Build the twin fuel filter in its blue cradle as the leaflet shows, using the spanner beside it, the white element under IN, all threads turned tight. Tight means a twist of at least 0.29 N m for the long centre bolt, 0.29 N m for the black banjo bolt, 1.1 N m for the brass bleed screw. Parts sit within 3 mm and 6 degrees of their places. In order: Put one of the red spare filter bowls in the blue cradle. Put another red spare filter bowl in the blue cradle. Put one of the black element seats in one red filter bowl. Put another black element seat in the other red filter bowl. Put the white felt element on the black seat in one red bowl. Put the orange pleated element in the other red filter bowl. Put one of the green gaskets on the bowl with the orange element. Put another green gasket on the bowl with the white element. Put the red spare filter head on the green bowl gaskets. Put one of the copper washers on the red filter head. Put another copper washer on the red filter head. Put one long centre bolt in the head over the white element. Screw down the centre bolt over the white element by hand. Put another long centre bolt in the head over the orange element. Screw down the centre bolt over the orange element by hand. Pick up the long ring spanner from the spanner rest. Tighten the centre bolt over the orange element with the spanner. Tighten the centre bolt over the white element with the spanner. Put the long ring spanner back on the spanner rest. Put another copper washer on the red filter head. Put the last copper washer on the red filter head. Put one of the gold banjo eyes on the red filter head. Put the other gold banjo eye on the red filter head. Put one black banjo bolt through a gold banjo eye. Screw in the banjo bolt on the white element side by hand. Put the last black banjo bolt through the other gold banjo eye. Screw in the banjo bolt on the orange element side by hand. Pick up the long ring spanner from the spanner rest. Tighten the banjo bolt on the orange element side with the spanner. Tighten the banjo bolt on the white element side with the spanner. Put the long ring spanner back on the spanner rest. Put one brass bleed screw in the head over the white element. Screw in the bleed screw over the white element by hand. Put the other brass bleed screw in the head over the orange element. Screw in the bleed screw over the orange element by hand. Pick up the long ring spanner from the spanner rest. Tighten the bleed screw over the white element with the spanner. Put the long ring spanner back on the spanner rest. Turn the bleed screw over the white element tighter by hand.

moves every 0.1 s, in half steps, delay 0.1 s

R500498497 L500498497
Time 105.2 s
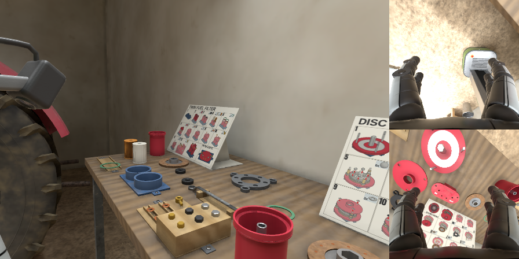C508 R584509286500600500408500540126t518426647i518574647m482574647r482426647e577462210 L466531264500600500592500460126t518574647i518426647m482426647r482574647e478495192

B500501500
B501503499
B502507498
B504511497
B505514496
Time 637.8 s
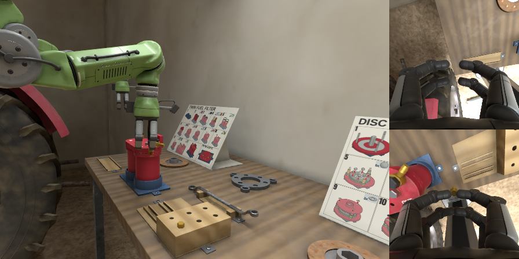C508 R460537411496600496539498408007t518488631i518512631m482506629r482494630e412485358 L406521542500600500533500406015t519515631i518484631m482485631r482516631e371472475

R455462581497422502500
R455466581496422505500
R453474580496424508500
R455488576496426508500
R464516559498442507500
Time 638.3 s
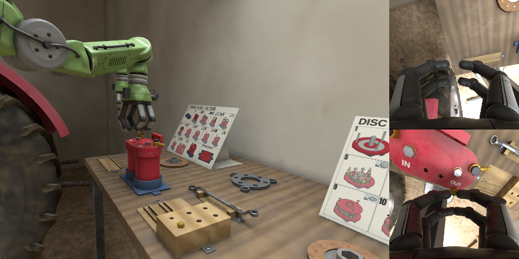C508 R448529433497599488590498456007t518488631i518512631m482506629r482494630e415475373 L406521542500600500533500406015t519515631i518484631m482485631r482516631e371472475

R477538540499460506500
R489532518501480502500
R497514502
R501502494503500500500
hold
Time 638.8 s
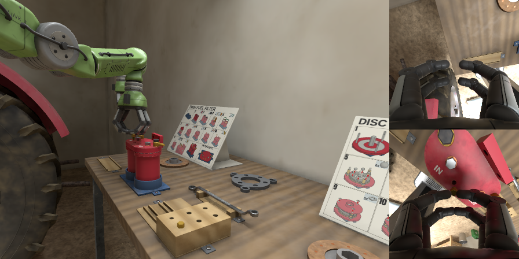C508 R444535441498599486598500480007t518488631i518512631m482506629r482494630e415476378 L406521542500600500533500406015t519515631i518484631m482485631r482516631e371472474

hold
hold
hold
R500502503504500499500
R501506504508500501500
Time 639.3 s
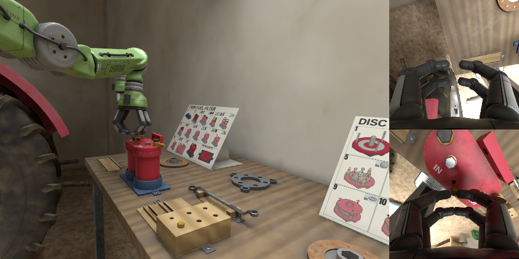C508 R444535441497599487598500480007t518488631i518511631m482506629r482494630e415477378 L406521542500600499533500406015t519515631i518484631m482485631r482516631e371472475

R500508507511500502500
R502506506510500500500
R501506502
R499506498
R499506498
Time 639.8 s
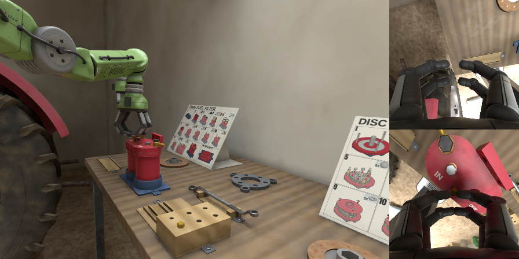C508 R445537443497600493598502480007t518488631i518511631m482506629r482494630e415479376 L406521542500600500533500406015t519515631i518484631m482485631r482516631e371472474

R499506498
hold
hold
hold
hold
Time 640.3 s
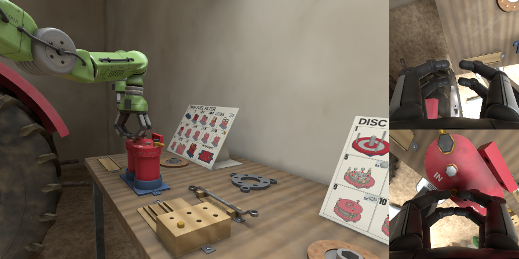C508 R445538443497600493598502480007t518488631i518511631m482506629r482494630e415479376 L406521542500600499533500406015t519515631i518484631m482485631r482516631e371472475

R499504496
R499508496
hold
R496502498501500502500t500503499i500491496m500493496r500507496
hold
